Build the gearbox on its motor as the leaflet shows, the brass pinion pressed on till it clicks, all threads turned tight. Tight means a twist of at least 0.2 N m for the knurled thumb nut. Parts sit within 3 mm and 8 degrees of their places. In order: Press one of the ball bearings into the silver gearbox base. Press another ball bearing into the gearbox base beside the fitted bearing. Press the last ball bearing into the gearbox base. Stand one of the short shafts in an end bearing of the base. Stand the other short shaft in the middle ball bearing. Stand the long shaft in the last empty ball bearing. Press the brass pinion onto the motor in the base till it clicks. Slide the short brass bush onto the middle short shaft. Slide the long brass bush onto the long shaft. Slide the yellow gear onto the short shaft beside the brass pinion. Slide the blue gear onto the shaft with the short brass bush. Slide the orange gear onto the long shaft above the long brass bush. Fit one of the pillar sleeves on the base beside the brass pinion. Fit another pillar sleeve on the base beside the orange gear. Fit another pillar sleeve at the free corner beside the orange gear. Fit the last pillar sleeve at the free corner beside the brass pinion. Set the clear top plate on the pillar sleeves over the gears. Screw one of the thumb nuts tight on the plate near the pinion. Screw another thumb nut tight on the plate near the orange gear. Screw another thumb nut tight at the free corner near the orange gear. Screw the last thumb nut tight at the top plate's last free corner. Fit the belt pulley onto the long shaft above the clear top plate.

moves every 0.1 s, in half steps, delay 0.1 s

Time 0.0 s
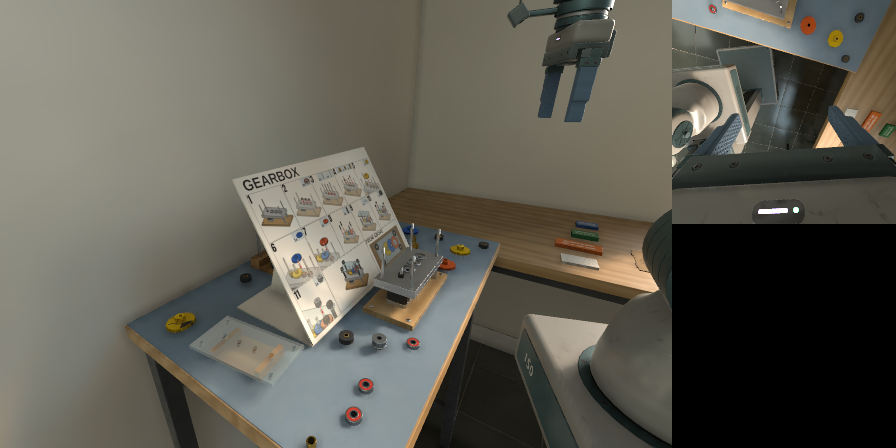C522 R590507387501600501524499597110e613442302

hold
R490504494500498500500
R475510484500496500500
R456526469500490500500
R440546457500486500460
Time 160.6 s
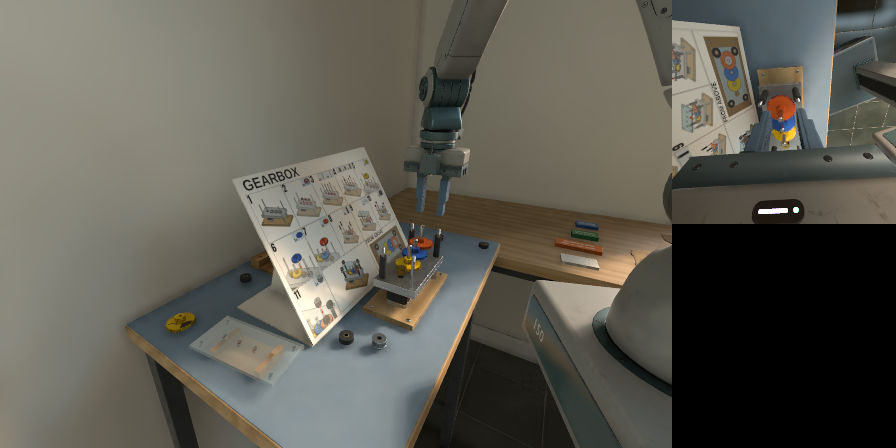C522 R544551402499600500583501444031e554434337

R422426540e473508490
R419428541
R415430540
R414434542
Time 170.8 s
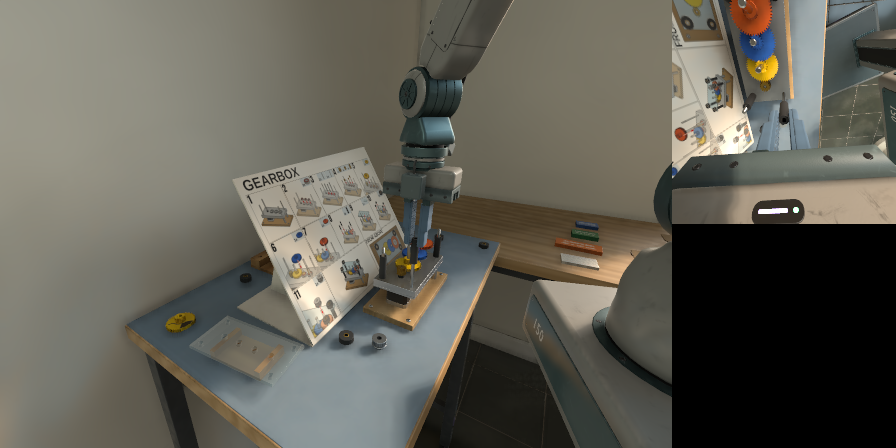C522 R531556370498600497583500444012e558429322

R497548498505500496500
R500550500
R500542500
R500528500
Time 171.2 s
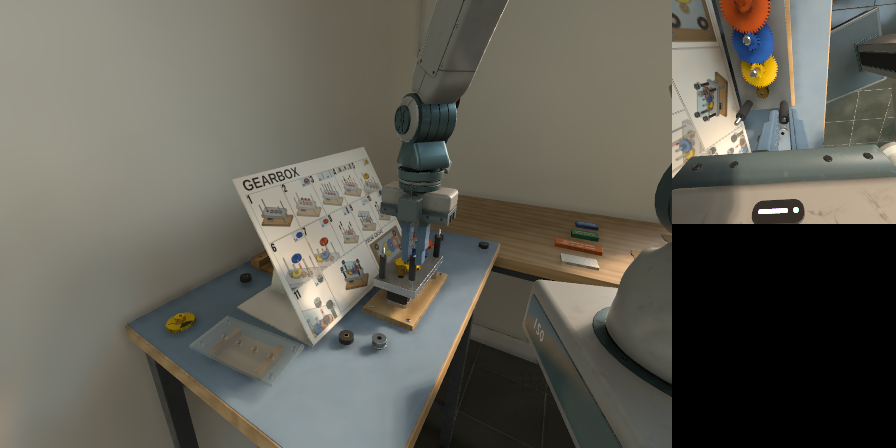C522 R530565370500600500583500444012e550432325

R500514500
hold
hold
hold
R500500500500500500510
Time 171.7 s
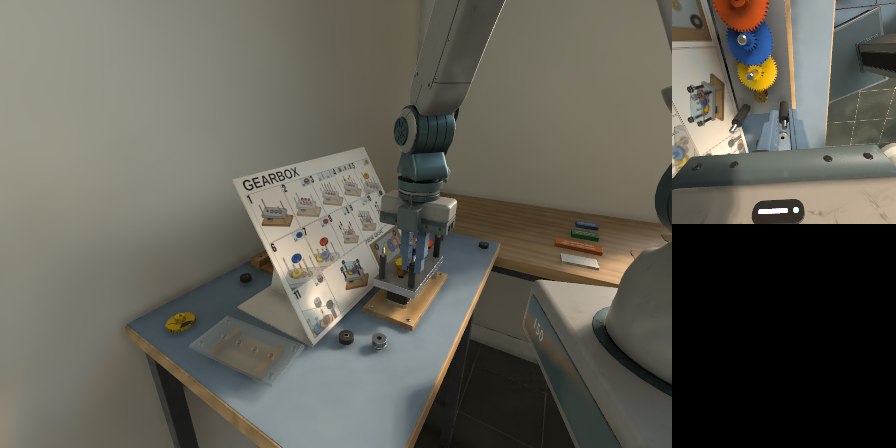C522 R530568370500600500583500444012e547434327

hold
hold
hold
R498496499500498500500
R493482493500490500500
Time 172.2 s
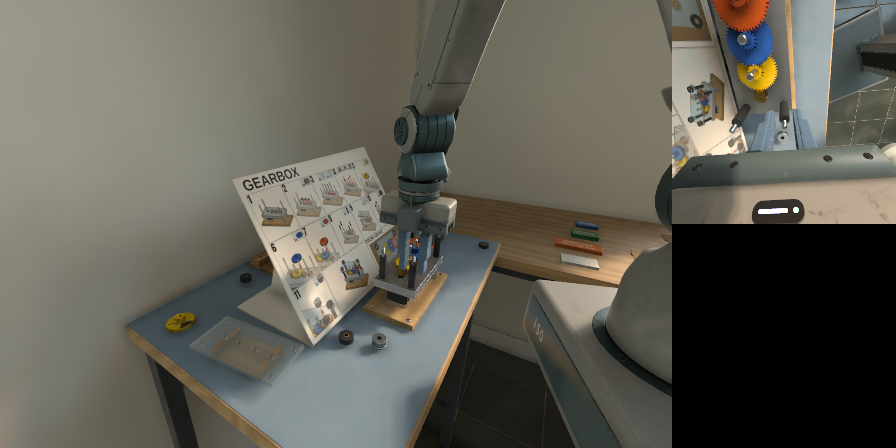C522 R530568370500600500583500444022e547434327

R482466484500478500500
R461462461500454500500
R439468440500432500540
R420482428500420500540
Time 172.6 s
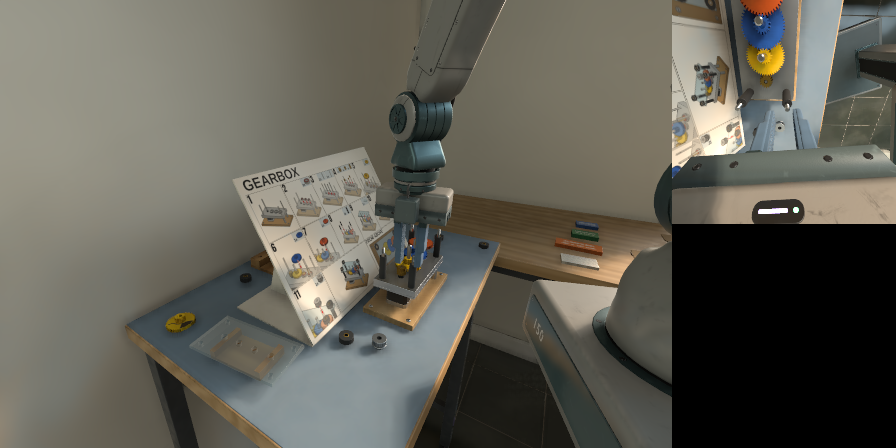C522 R527562366500600500591500459022e551431323

R411494428500416500540
R406506435499416502527
R403514440499416502500
R401520444499416502500
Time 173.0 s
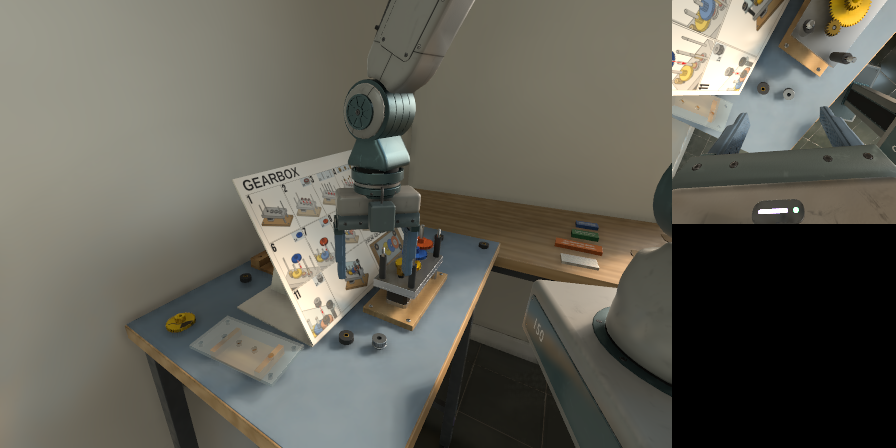C522 R509560352500600501599500516089e550431317

R399524447500416500500
R399530454500416500500
R396534462499420502500
R398542477499436502500
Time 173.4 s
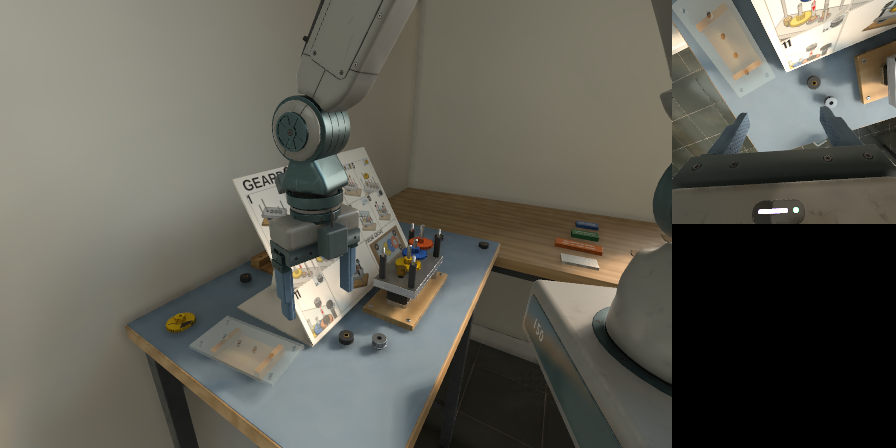C522 R489565341500600501573499569089e538437317

R401550496499456502500
R413558520500478500500
R431558541500492500500
R456548543
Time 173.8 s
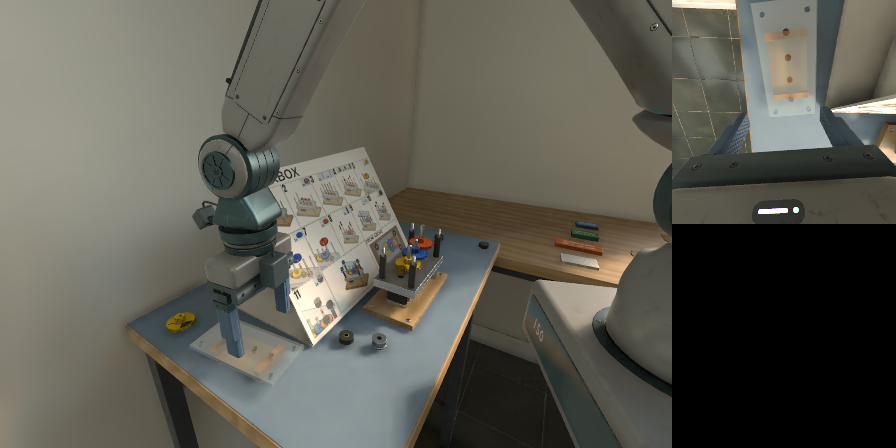C522 R469575339500600500545500589089e523449320

R475534532
R488520516
R493510507
hold
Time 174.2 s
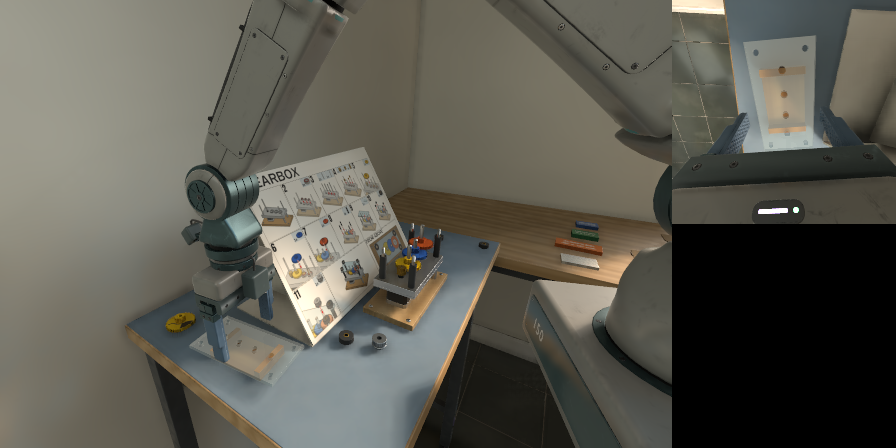C522 R462583345500600500544500590089e516458325

hold
hold
hold
R501510503
R501520503
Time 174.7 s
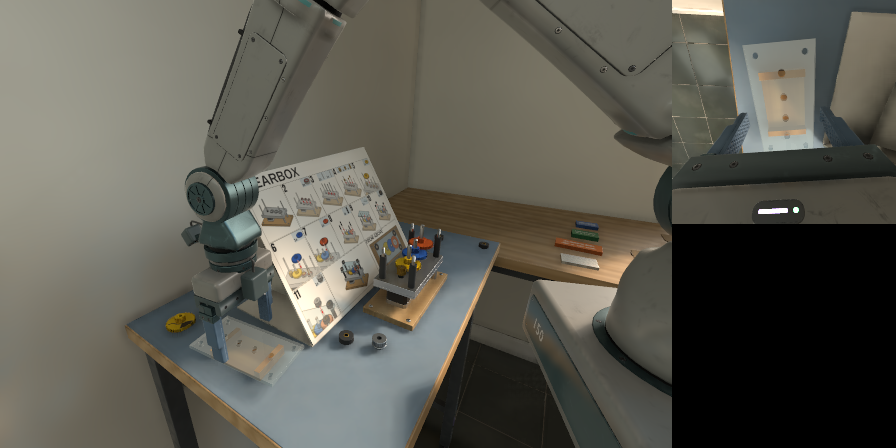C522 R462583345500600500545500590089e515458325

R501526503
R499526502
R499520502
R499512502
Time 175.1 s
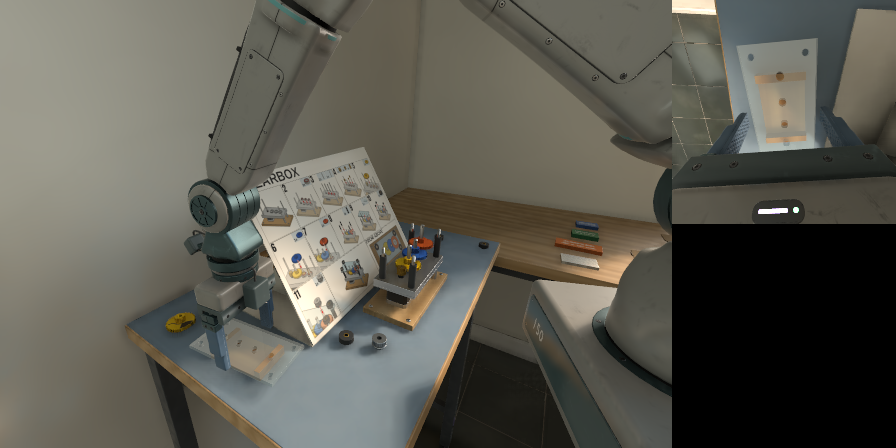C522 R462588346500600500545500590089e513461326

R500506500
R500502500500500500460
R500500500500500500460
R500500500500500500460
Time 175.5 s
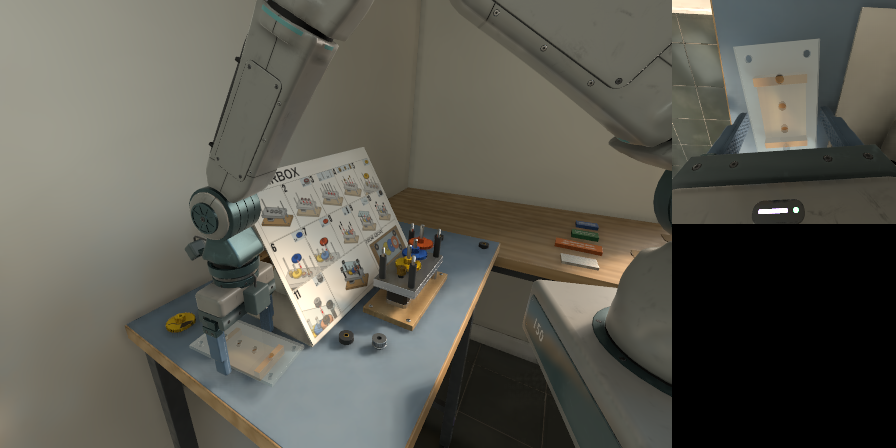C522 R461590346500600500545500590089e512462326

hold
hold
hold
R500500500500500500490
R500500500500500500490
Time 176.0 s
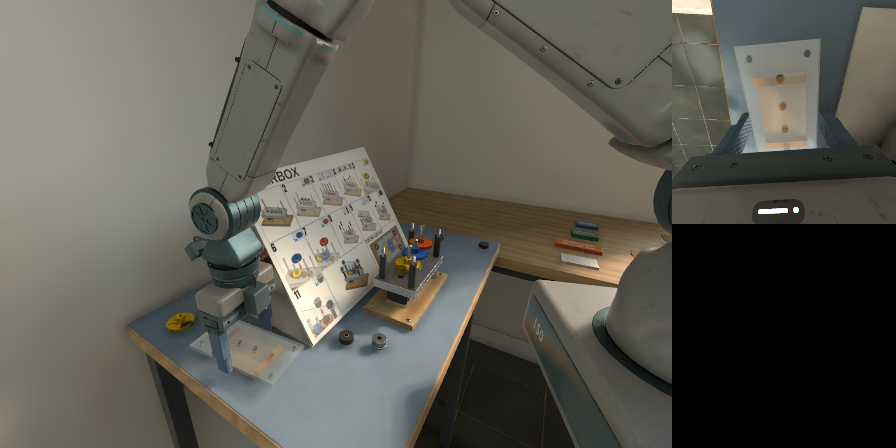C522 R461590346500600500545500590081e512462326

R500496500500500500490
R504480498
R509458494
R525438476
R542430456
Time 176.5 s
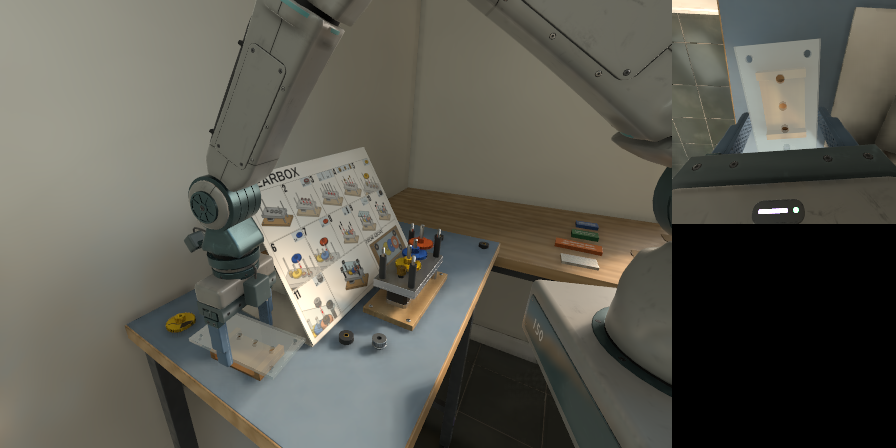C522 R463584345500600500545500589081e515459326

R562428445
R574430448
R580430464
R585428483498504499500
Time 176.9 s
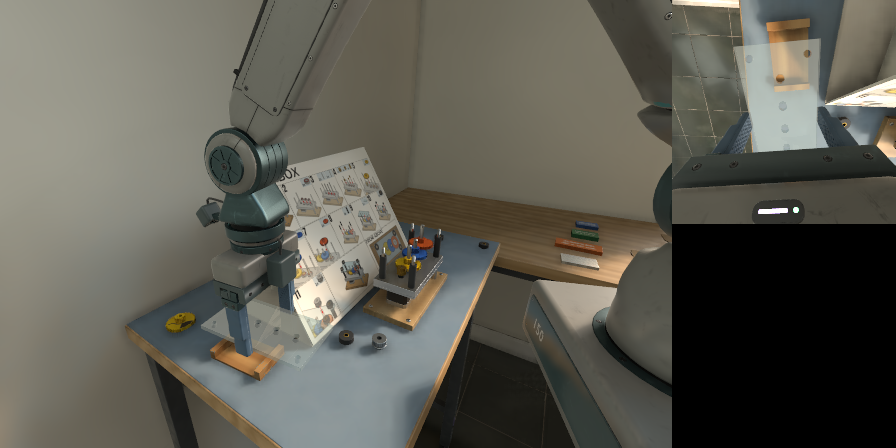C522 R475570335500600500545500590081e527445319

R587426501498520499500
R587428516500540500500
R587436532501560498500
R586446548499574497500
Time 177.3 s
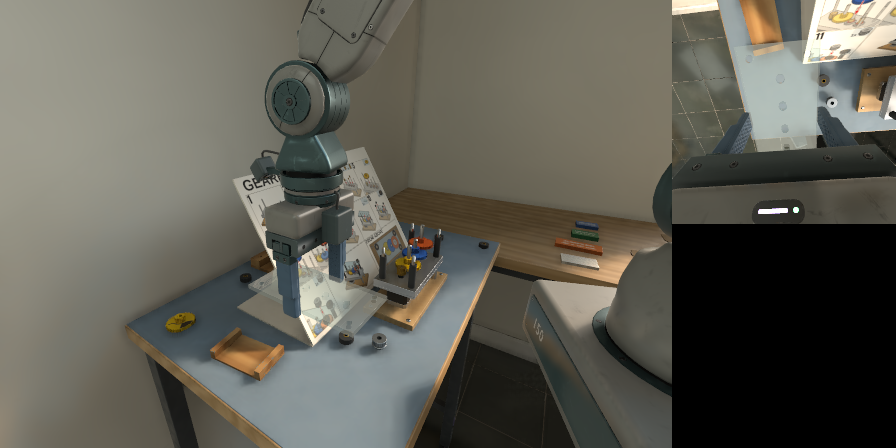C522 R493555336499600500560500580081e546433315

R583458567499582497500
R578470579500584500500
R574482585500582500500
R568490591501582498500
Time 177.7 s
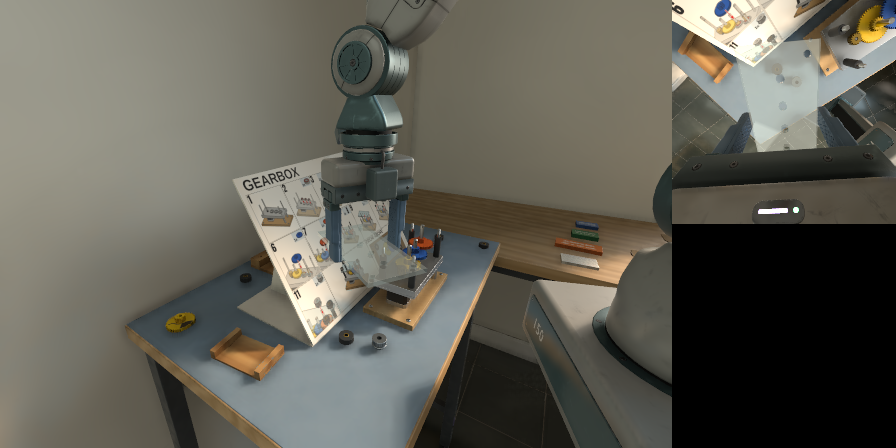C522 R509548349499600500594501534081e561427316

R564496596501582498500
R561500598501582498500
R559506597500582500500
R557514596500578500500
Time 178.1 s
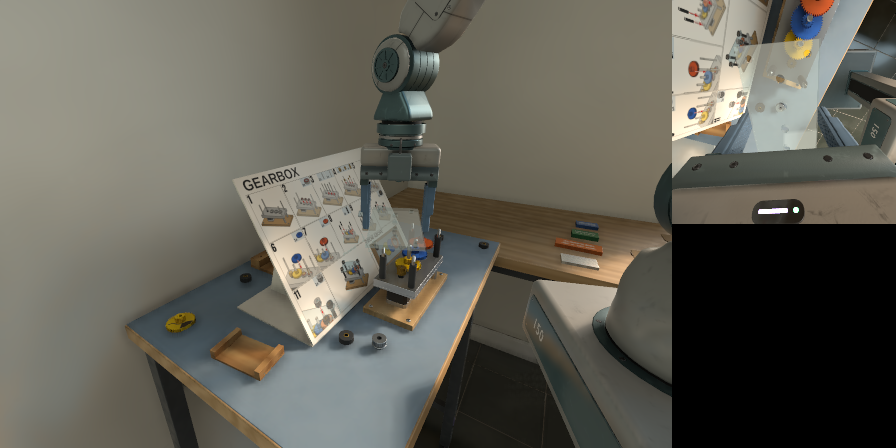C522 R523547369500600500597500477081e564427320

R555526592501556498500e456520536
R548534581501532498500e453524544
R531538551e464522538
R517534525e474516529
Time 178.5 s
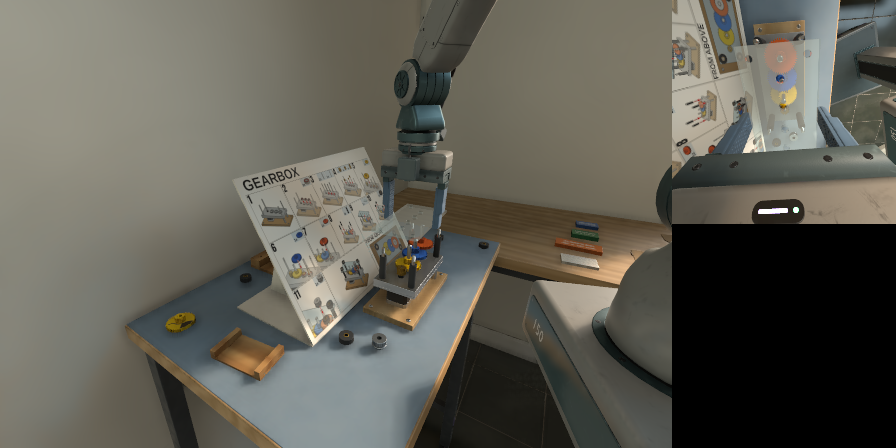C522 R533553386500600500583499444081e556431328

R506524506502500501500
R499512502
hold
hold
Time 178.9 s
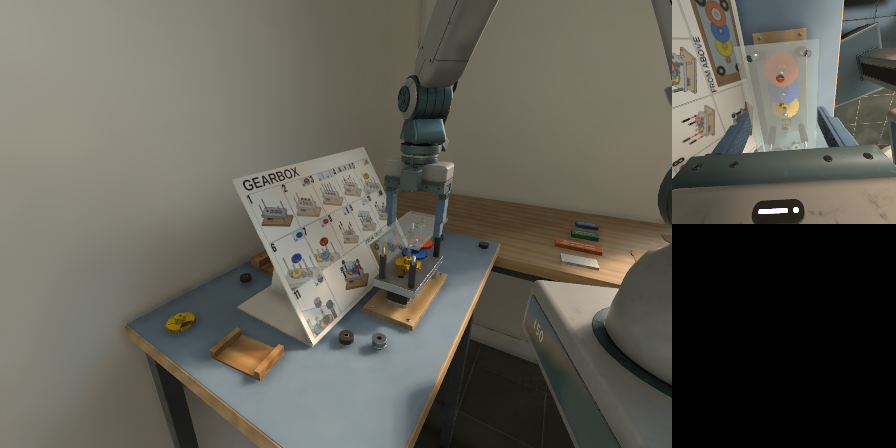C522 R534557388500600500583500444081e552433332

hold
R501502498500498500500
R503504499
R503506499
R500508500
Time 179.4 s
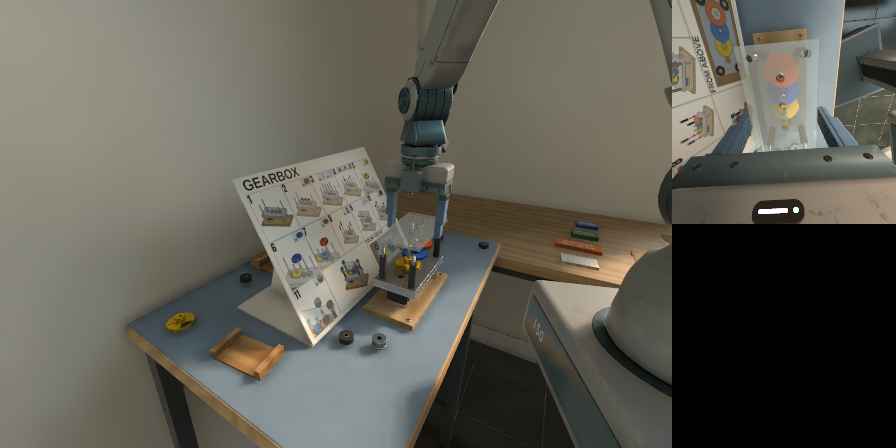C522 R535558388500600500583500445081e552433332

R500508500
R500508500
R500506500
R500508500
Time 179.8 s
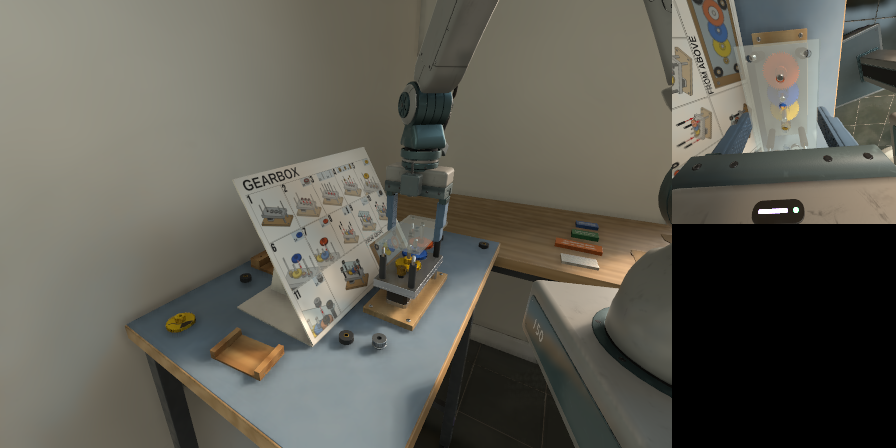C522 R535559388500600500583500445081e551434333

R500508500
R500508500
R500506500
R500506500
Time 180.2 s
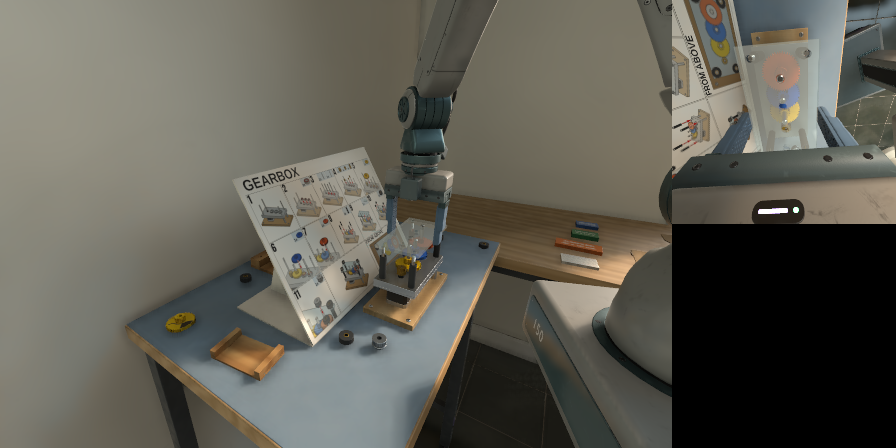C522 R534561388500600500583500445081e550434334

hold
hold
hold
R500502500
R500506500
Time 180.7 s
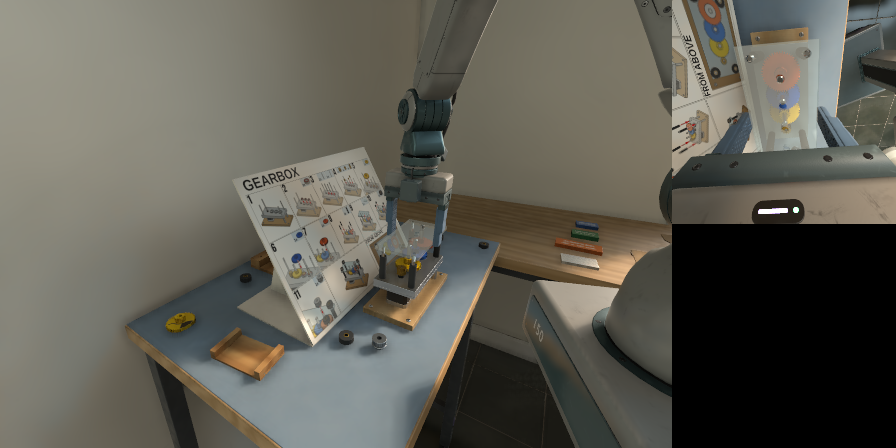C522 R534562388500600500583500445081e550435335

R500508500
R500508500
R500508500
R500508500
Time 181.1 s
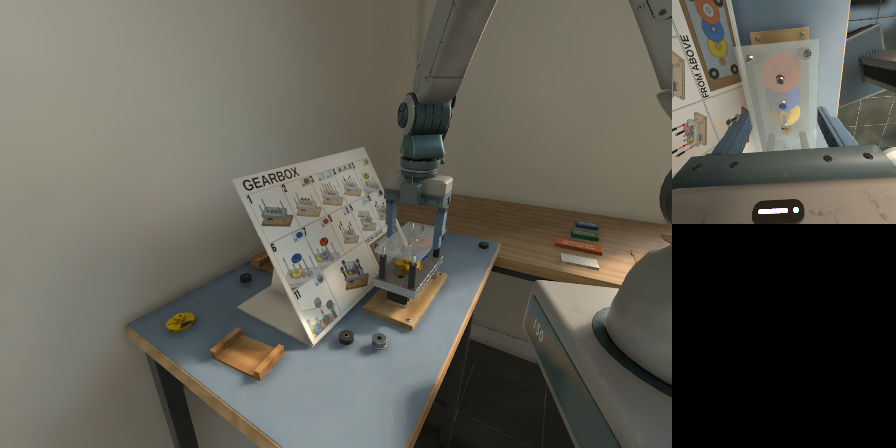C522 R534563388500600500583500445081e549435336

R500508500
R500506500
R500504500
R500504500
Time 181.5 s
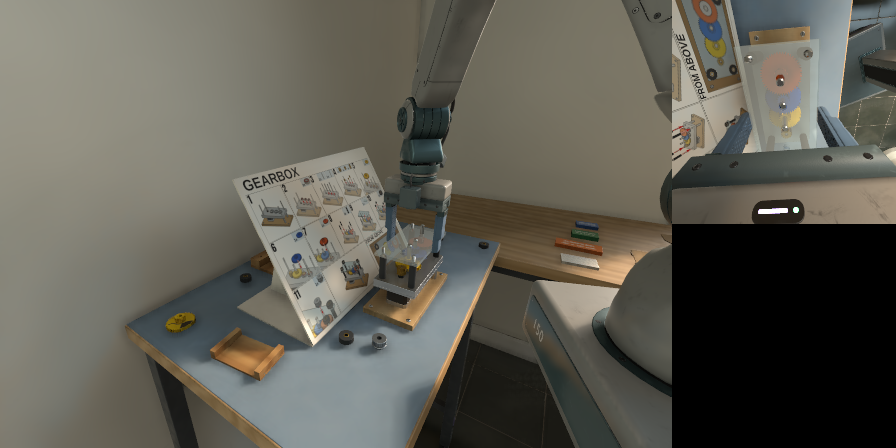C522 R534565388500600500583500445081e548436337

hold
hold
hold
R501498498500500500513
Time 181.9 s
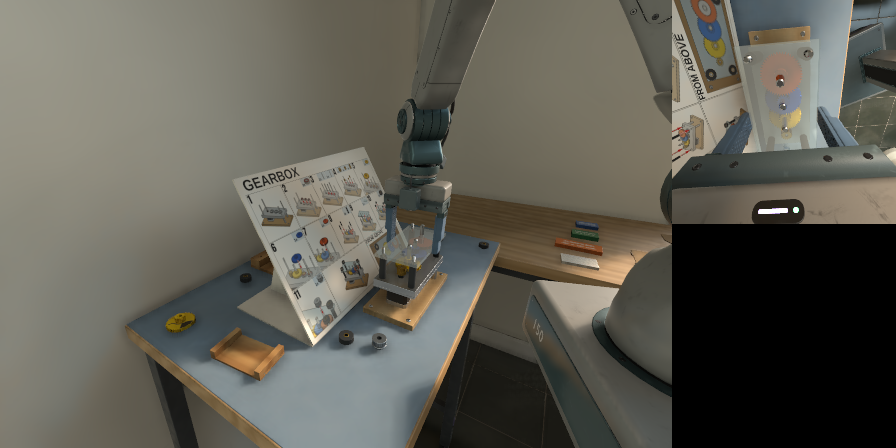C522 R534566388500600500583500445081e548436337

hold
R500500500
hold
R500490500500498500500
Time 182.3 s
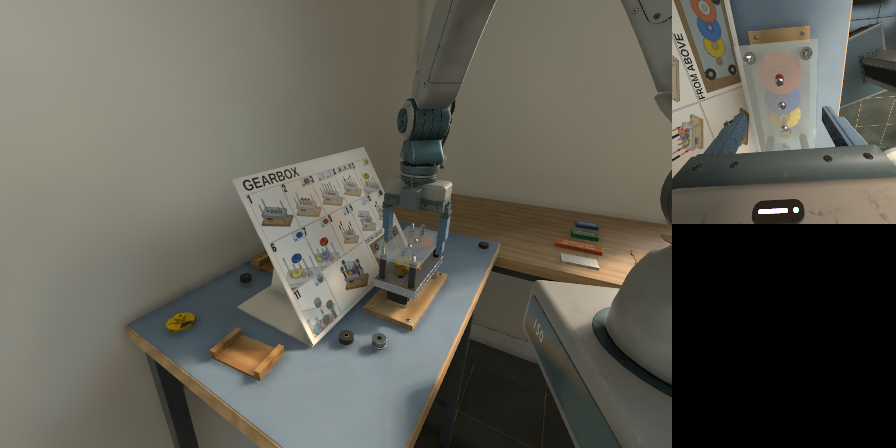C522 R534565388500600500583500445094e548436337

R499470497500494500500
R485456486500480500500
R462452464500458500500
R439462444500440500460
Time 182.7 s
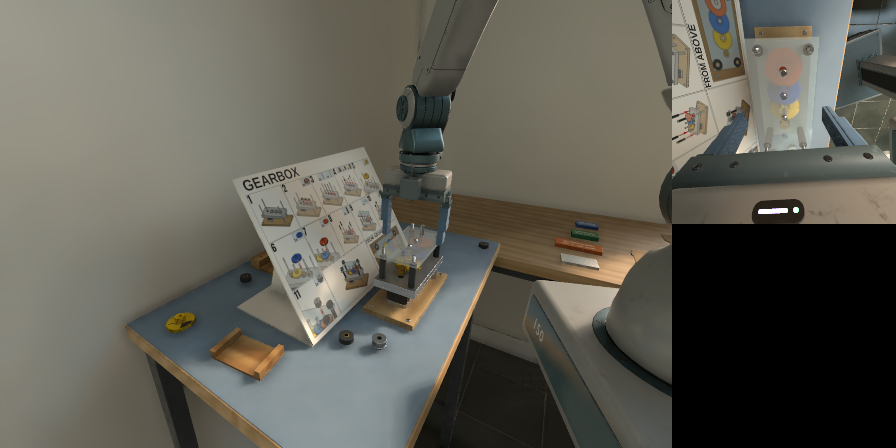C522 R533559386500600500588500453094e551434334

R427478432500432500460
R423496427500430500460
R420510425500428500480
R422522426500428500500
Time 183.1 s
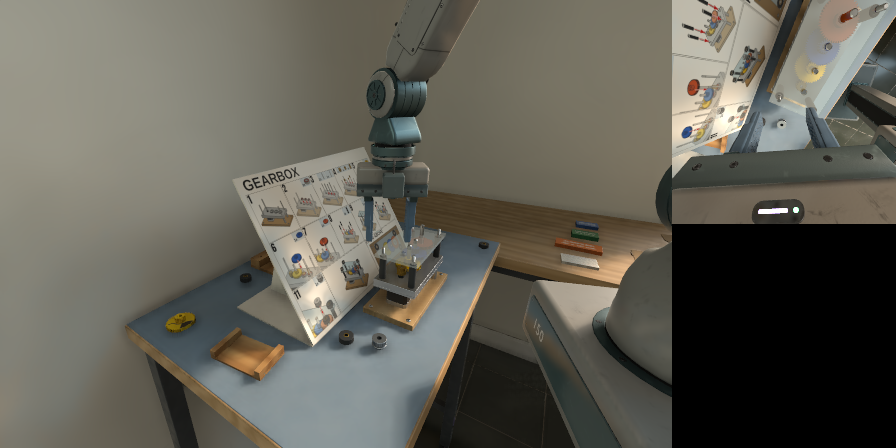C522 R518556372500600500600500499054e553431326

R427538429500430500500
R436558437500430500500
R447576449500430500500
R462588464499432502500
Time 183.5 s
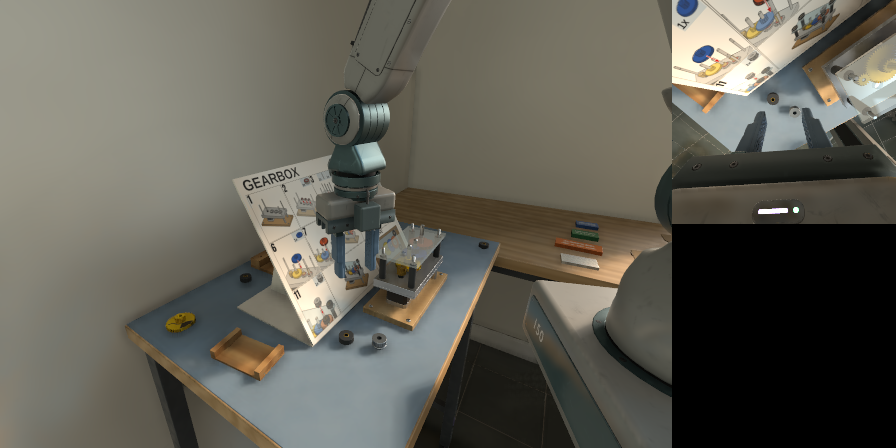C522 R503565358500600501588499548044e545434324

R475594477499436502500
R486582489499448502500
R493560496500464500500
R498534499500480500500
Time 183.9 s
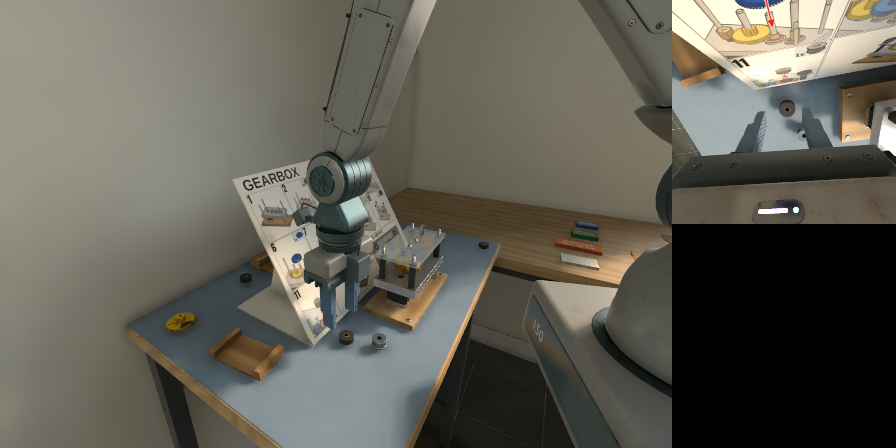C522 R498582354500600500561500579044e532444331

R501516498500490500500
R501506498
R500502500
hold
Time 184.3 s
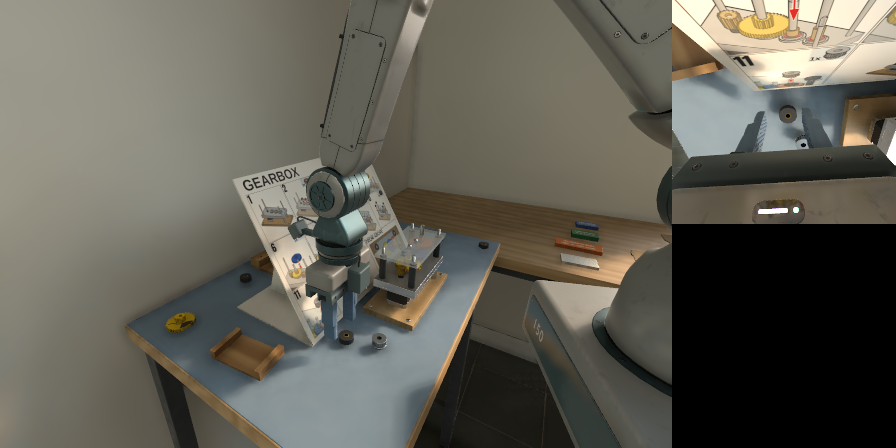C522 R498586354500600500555500583044e529447334

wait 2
R507488500
R513482499
R514492500
R510510499
